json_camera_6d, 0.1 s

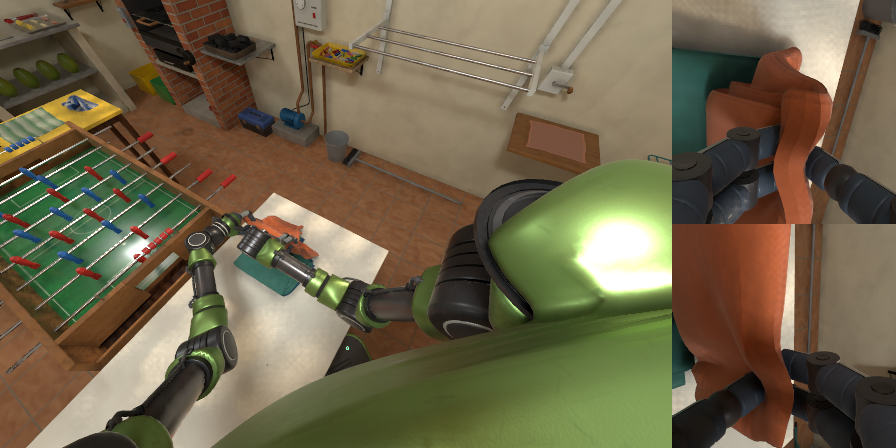R -170 70 874, 37 -22 90, 26 -91 -33, 3, tips 0 -17 142, 12 3 146, -12 2 147. L -349 -1 927, 29 -3 96, 33 -94 -13, 4, tips 0 17 144, 12 -4 147, -12 -3 146. Base. Head -26 57. Camera 968, 1 -54 -84
{"right": {"position": [-0.170, 0.070, 0.874], "rotation": [-0.892, -0.355, 0.279, 0.258, -0.907, -0.332], "gripper": 0.003, "thumb": [0.000, -0.017, 0.142], "index": [0.012, 0.003, 0.146], "middle": [-0.012, 0.002, 0.147]}, "left": {"position": [-0.349, -0.001, 0.927], "rotation": [-0.898, -0.352, 0.264, 0.329, -0.935, -0.129], "gripper": 0.004, "thumb": [0.000, 0.017, 0.144], "index": [0.012, -0.004, 0.147], "middle": [-0.012, -0.003, 0.146]}, "base": [0.000, 0.000, 0.000], "head": [-0.450, 1.000]}

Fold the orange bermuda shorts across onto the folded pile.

{"right": {"position": [-0.178, 0.091, 0.878], "rotation": [-0.893, -0.355, 0.277, 0.264, -0.911, -0.317], "gripper": 0.000, "thumb": [0.000, 0.009, 0.129], "index": [0.012, -0.020, 0.132], "middle": [-0.012, -0.022, 0.131]}, "left": {"position": [-0.358, 0.019, 0.931], "rotation": [-0.898, -0.354, 0.262, 0.333, -0.935, -0.120], "gripper": 0.000, "thumb": [0.000, -0.013, 0.128], "index": [0.012, 0.021, 0.132], "middle": [-0.012, 0.020, 0.132]}, "base": [0.000, 0.000, 0.000], "head": [-0.450, 1.000]}
